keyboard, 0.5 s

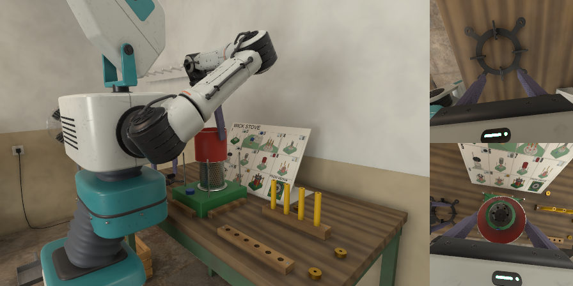R -21 141 921, 16 98 13, 64 0 -77, 123. L -238 344 1110, 0 100 0, 76 0 65, 91. Base. Camera 398, -1 18 98, 100 3 0

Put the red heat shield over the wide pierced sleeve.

R> f69 x10 L> x69
